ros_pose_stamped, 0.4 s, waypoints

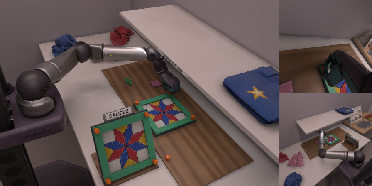R 694 -20 38, 0 0 -100, 65 -76 0, 0, tips 18 42 103, 20 52 105, 7 44 68, -9 40 61, -21 40 55. Base. Camera 52 -810 851, 39 67 -64, 89 -45 7
pose: {position: {x: 0.6938, y: -0.0202, z: 0.0385}, orientation: {x: -0.939, y: -0.344, z: 0.001, w: 0.001}}
gripper: {position: 0.0000}
thumb: {thumb_x: 0.0184, thumb_y: 0.0416, thumb_z: 0.1029}
index: {index_x: 0.0202, index_y: 0.0520, index_z: 0.1052}
middle: {middle_x: 0.0066, middle_y: 0.0437, middle_z: 0.0685}
ring: {ring_x: -0.0095, ring_y: 0.0399, ring_z: 0.0609}
little: {little_x: -0.0206, little_y: 0.0397, little_z: 0.0548}
base: {forward: 0.0000, left: 0.0000, turn_left: 0.000}

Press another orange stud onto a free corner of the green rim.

pose: {position: {x: 0.6939, y: -0.0205, z: 0.0384}, orientation: {x: -0.939, y: -0.343, z: 0.001, w: 0.001}}
thumb: {thumb_x: 0.0173, thumb_y: 0.0420, thumb_z: 0.1065}
index: {index_x: 0.0191, index_y: 0.0500, index_z: 0.1075}
middle: {middle_x: 0.0066, middle_y: 0.0437, middle_z: 0.0748}
ring: {ring_x: -0.0095, ring_y: 0.0400, ring_z: 0.0662}
little: {little_x: -0.0216, little_y: 0.0391, little_z: 0.0592}
